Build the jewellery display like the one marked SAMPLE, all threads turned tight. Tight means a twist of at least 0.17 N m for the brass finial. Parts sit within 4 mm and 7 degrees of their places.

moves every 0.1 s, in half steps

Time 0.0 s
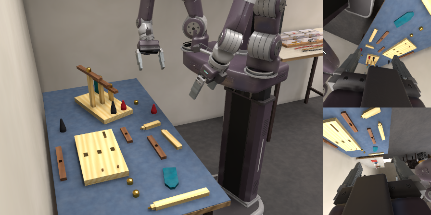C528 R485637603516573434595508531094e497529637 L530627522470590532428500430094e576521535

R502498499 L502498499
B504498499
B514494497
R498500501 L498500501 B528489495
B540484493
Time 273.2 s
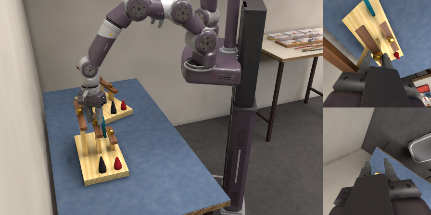C528 R489620728476594524582533453040e539520677 L428664534499600500595501470034e473556549

L503498501501380502500
L503498501501380502500
L503498501500380500500
L503498501502380499500
L502498499502380499500
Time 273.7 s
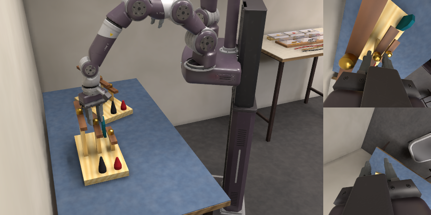C528 R489620728476594524582533453040e539520677 L428664534499600500571501571034e473556549

L502498499500378500500
L502498499500380500500
L503498501500380500500
L503498501500380500500
L503498501501380502500
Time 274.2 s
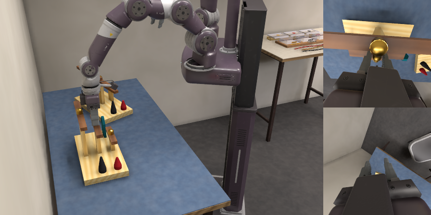C528 R489620728476594524582533453040e539520677 L428664534499600500469500595034e473556549

L502498499501380502500
L502498499500378500500
L503500501502380499500
L503498501501380502500
L502498499500380500500
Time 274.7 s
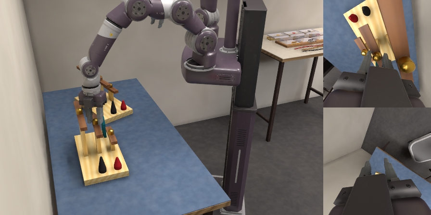C528 R489620728476594524582533453040e539520677 L428664534499600500401499515034e473556549

L502498499500380500500
L503498501500380500500
L501498502501380502500
L501498502501388502500
L502498499500428500500
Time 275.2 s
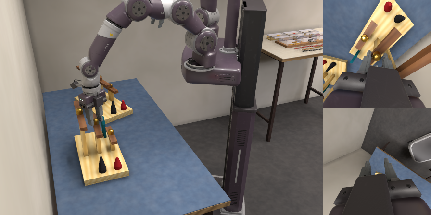C528 R489620728476594524582533453040e539520677 L428664534499600500437500422034e473556549

hold
L503498501500496500500
hold
hold
L502498499500550500466
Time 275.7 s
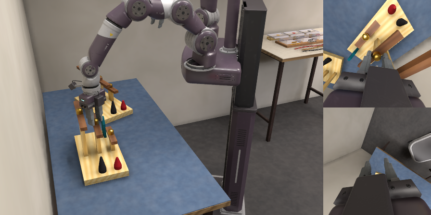C528 R489620728476594524582533453040e539520677 L428664534499600500438500422034e473556549

L502498499500598500500
L502498499500618500500
L502498499500620500500
L503498501500620500500
L503498501498620501500
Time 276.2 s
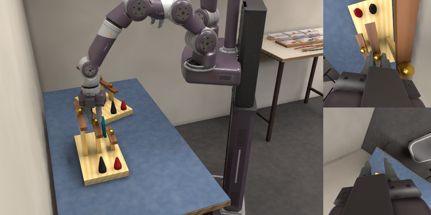C528 R489621728476594524582533453040e539520677 L428664534499600500401499517024e473556549

L502498499498620501500
L502498499500620500500
L502498499500620500500
L502498499500620500500
L502498499498622501500
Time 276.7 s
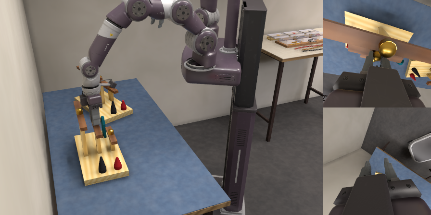C528 R489620728476594524582533453040e539520677 L428664534499600501470499595024e473556549

L503498501498622501500
L503498501498620501500
L502498499497620499500
L502498499497620499500
L500498500498622501500
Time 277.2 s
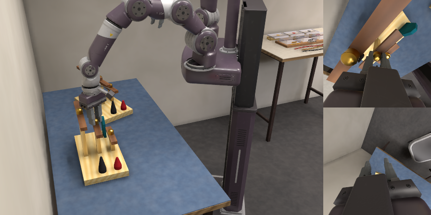C528 R489620728476594524582533453040e539520677 L428664534499600500572500570024e473556549

L500498500500620500500
L502498499500620500500
L502498499499620503500
L502498499499620503500
L500498500498620501500
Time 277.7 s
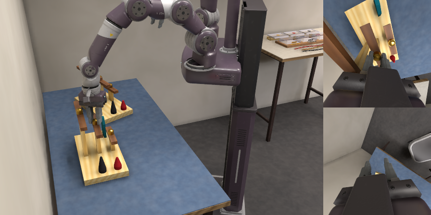C528 R489620728476594524582533453040e539520677 L428664534499600500595501468024e473556549

L501498502500614500500
L503498501500572500500
L503498501501528502500
hold
L502498499500500500500
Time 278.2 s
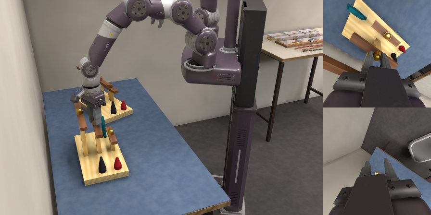C528 R489620728476594524582533453040e539520677 L428664534499600500572501431024e473556549

hold
hold
L503498501500450500510
L503498501500402500500
L503498501500382500500
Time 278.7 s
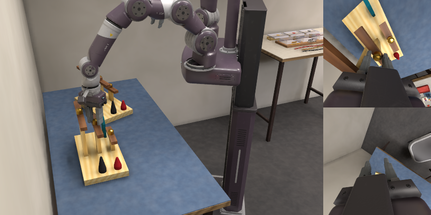C528 R489620728476594524582533453040e539520677 L428664534499600500595501469034e473556549

L502498499500380500500
L502498499500380500500
L502498499500380500500
L503498501500380500500
L503498501500378500500
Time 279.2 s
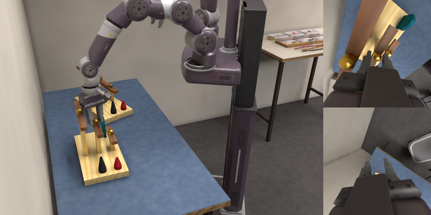C528 R489620728476594524582533453040e539520677 L428664534499600500571501571034e473556549

L503500501500380500500
L501500502500380500500
L500498500501380502500
L502496499501380502500
L504498500500380500500
